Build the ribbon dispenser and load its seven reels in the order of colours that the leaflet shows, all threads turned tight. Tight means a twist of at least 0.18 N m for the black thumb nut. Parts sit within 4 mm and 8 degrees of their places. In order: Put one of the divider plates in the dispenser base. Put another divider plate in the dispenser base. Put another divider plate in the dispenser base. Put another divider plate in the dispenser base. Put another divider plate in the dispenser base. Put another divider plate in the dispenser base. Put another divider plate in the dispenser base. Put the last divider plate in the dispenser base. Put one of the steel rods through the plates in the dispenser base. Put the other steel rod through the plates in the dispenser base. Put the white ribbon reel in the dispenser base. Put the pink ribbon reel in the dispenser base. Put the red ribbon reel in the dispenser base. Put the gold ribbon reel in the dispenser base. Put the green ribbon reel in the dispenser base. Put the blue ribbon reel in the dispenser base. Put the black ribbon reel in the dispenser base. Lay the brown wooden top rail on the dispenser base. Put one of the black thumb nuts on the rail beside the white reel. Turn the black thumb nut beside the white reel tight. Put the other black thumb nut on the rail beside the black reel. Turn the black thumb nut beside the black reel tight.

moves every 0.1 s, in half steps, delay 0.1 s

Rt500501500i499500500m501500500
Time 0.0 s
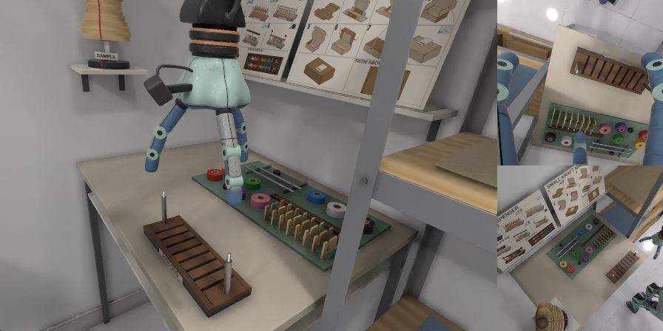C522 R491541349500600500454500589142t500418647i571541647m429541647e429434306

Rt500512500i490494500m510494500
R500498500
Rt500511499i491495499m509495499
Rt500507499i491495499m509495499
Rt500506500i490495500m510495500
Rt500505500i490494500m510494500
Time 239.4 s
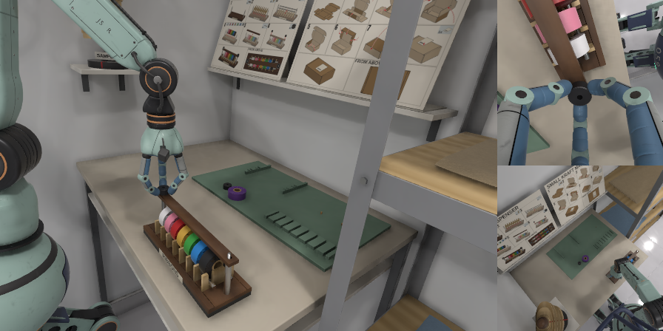C522 R457582411500600500405500532022t500481646i517509646m484509645e390466398

R500502500500620500500
R500502500500620500500
R500502500500620500500
R498502500500622500500
R498502500502622500500
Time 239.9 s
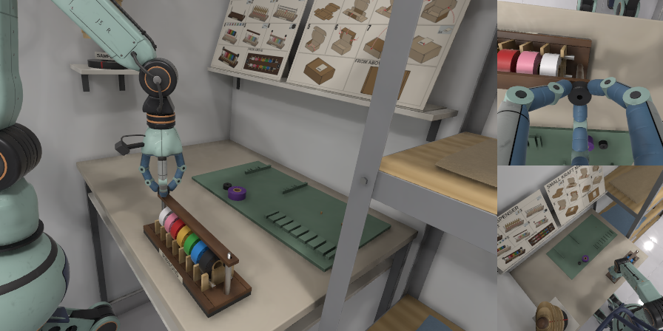C522 R458582411500600500486500599022t500481646i516509646m484509645e389466398

R498502500502620500500
R498502500500620500500
R498502500500622500500
R498502500502620500500t500512495i486493493m514491492
R498502500502620500500
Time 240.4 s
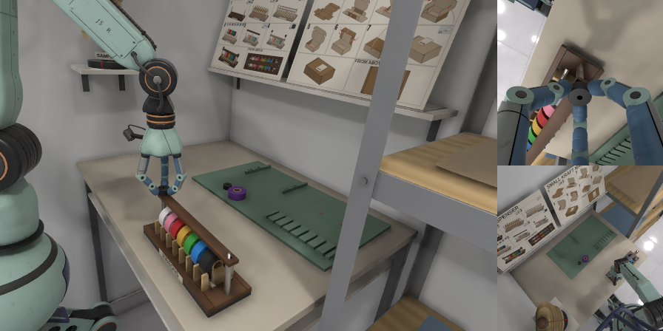C522 R458582411501600499583500555022t500481645i516509645m483510645e389466398

R498502500502620500500
R498502500502622500500
R498502500500620500500
R498502500500618502500
R498502500502620500500t500509496i487491493m514491493
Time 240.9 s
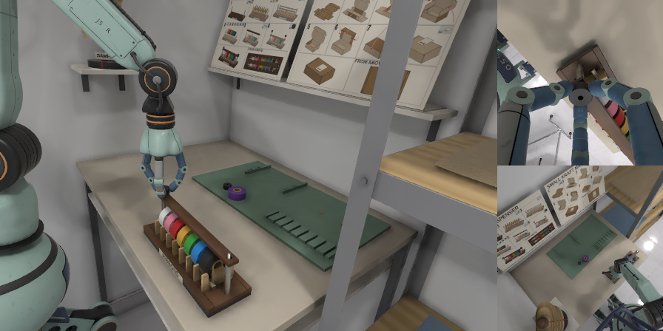C522 R457582411500600499586499449022t500482645i516510646m483510645e389466398

R498502500502622500500
R498502500500620500500
R500502502500620500500
R500502502500618500500i486493494m512491494
R500502500502620500500
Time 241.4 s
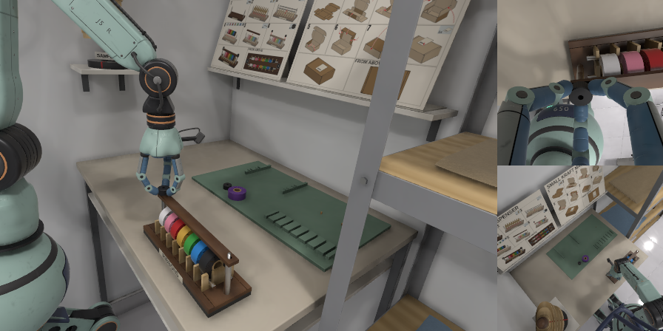C522 R457582411500600500490500400022t500482645i517510646m484510645e389466398

R500502500502618500500t500507497i490495495m509493495
R500502500500622500500t500502499i496498499m503498499
R500502502500612500500t500499500i501500500m499501500
R500502502500570500500t500497500i503502500m497502500
R500502500500526500500t500496500i504503500m496502500
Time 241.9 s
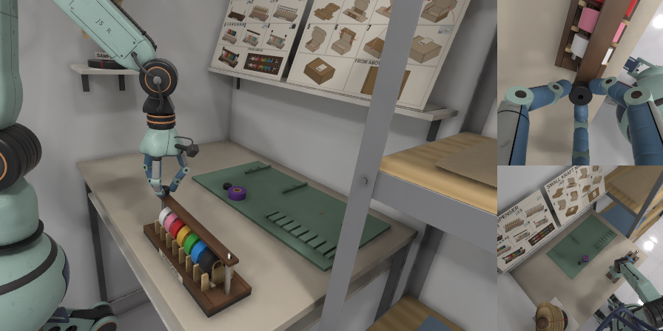C522 R458582411500600500409500458025t500480646i519510646m483511646e390466398

hold
Rm497501500
R500500500500490500500t500498500i502501500m497501500
R500498500500450500500t500497500
R500496500500406500500t500497501m498501501
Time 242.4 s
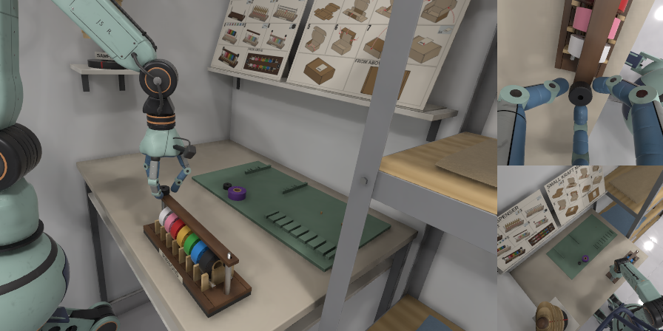C522 R457582411500600500410500456034t500476646i522513646m479513646e390466398

R500496500500384500500
R500498500500380500500m499500501
R500498500500382500500
R500498498500380500500
R500500498498380500500
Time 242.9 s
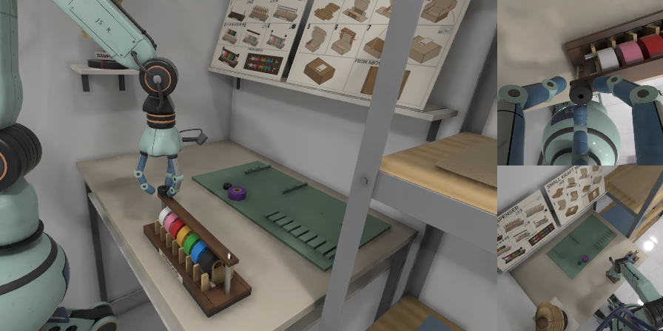C522 R457581411500600500495500400037t500473647i523513646m477514647e389466398

R500500500498380500500
R500500500500380500500
R500500500500380500500
R500500500500380500500
R500500500500380500500
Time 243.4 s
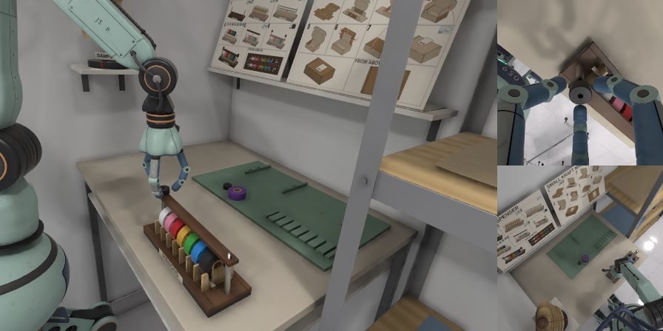C522 R457581411500600500588500452037t500473647i523513646m477513647e389466398

R500500498500380500500
R500500498498378500500
R500500500498380500500
R500500502498380500500
R500500500500380500500
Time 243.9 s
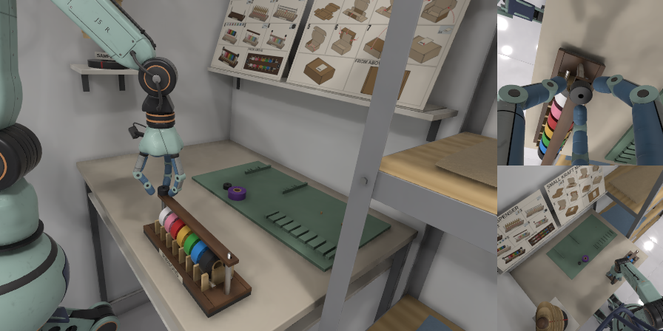C522 R457581411500600500581500558037t500473647i523513646m477513647e389466398

R500500500500378500500
R500500500498380500500
R500500500498380500500
R502500500500382500500
R502500500500380500500t500505500i496498500m505497500
